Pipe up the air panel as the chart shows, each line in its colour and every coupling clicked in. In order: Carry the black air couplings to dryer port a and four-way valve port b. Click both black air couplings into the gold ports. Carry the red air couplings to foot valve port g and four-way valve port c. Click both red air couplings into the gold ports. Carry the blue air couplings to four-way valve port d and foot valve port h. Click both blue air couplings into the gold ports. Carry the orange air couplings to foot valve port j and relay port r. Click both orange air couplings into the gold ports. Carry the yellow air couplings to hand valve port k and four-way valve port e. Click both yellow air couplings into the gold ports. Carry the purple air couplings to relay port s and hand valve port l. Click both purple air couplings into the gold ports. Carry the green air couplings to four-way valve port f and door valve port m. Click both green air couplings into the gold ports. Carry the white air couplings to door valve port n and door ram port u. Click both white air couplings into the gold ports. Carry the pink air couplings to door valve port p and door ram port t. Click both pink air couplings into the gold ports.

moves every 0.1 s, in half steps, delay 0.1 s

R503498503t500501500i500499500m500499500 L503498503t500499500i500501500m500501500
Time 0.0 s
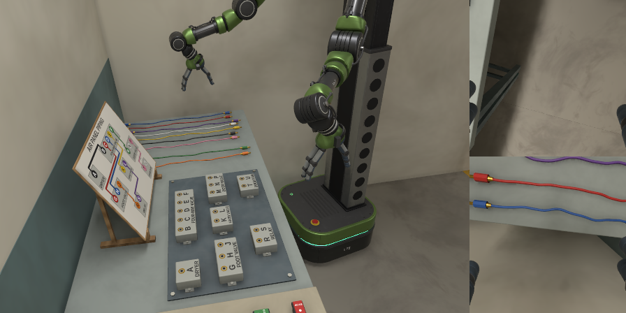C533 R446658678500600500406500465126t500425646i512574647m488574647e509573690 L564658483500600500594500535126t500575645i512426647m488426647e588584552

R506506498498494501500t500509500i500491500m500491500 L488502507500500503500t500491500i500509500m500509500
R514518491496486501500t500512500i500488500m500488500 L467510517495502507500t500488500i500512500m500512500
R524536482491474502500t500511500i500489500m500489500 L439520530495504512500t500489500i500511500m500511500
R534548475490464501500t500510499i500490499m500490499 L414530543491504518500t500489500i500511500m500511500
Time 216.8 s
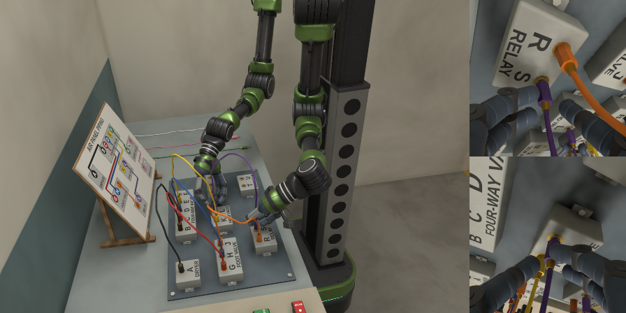C533 R472680478510586451580522556015t500484645i512512645m488521646e519630593 L507680452459587529417478449019t500519646i512484647m488483647e555630530

Ri500503501
Ri500502501m500498500
hold
hold
R503500500
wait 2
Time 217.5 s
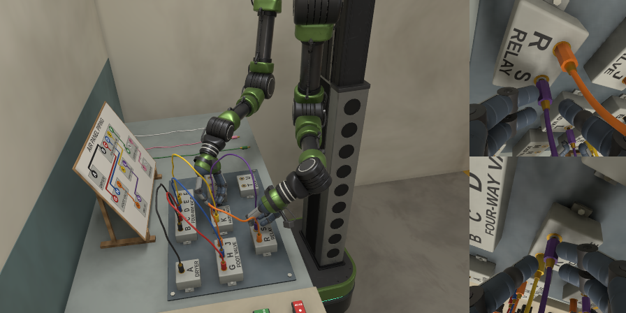C533 R472680478510587451580522556017t500483646i512516647m488517646e519630593 L507680452459587529417478449019t500519646i512483647m488483647e555630530

hold
R503498503
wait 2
R500498503t500505500i500495500m500495500 L501500502t500494500i500505500m500505500
L500500500
R497498503t500505500i500494500 Lt500494500i500505500m500505500
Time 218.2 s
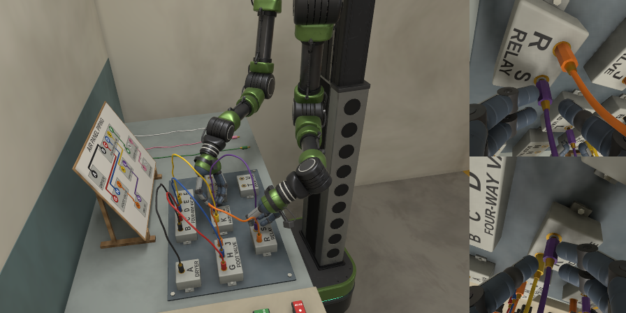C533 R473680478510587451580522556017t500483646i512516647m488517646e519630593 L507680452459587529417478449019t500519646i512484647m488483647e555630530

Rt500505500i500494500m500495500 L500498500t500494500i500505500m500505500
Rt500505500i500494500m500495500 Lt500494500i500505500m500505500
R501500502t500505500i500497500m500495500 Lt500494500i500501500m500505500
R500502500t500505500i500500499m500495500 L499502498t500495500m500505500
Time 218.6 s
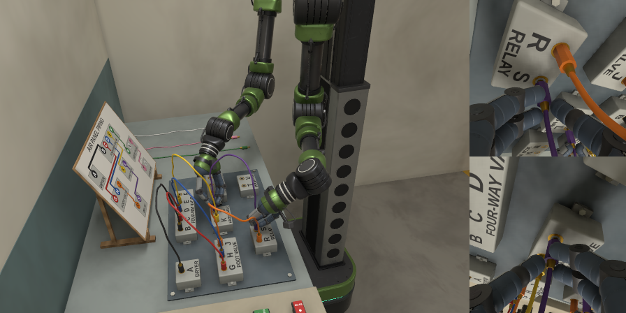C533 R472680478510587451580522556003t500490646i512509647m488511647e519629593 L507680452459587529417478449004t500510646i512489647m488490647e555630530

R496508498t500506497i500494497m500496498 L496506498t500497499i500503499m500502500
R493512498t500518490i500484493m500486493 L495512497t500485492i500513495m500511495
R492518499t500527483i500476489m500478488 L493518495t500474484i500522490m500521489
R492522499t500531479i500474486m500473485 L495520494t500467477i500528485m500527485
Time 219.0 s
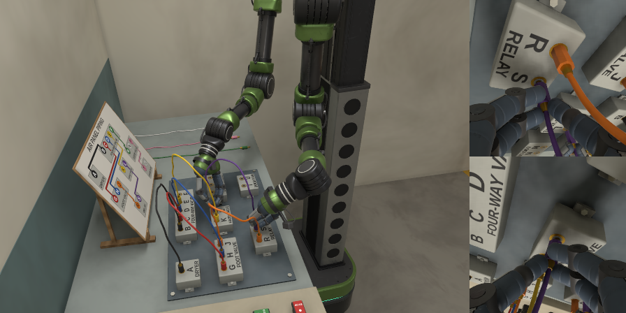C533 R472680478510586451580522556000t500492646i512508646m488510647e518629592 L506680451459586529417478449001t500509647i512489647m488491648e555630529

R493526501t500527481i500481489 L493524495
R493530504503500500500t500526482m500473486 L492526494t500470479i500528485
R493532504t500525483 L489528493t500473481
R495534504 L495528494t500474483i500517490
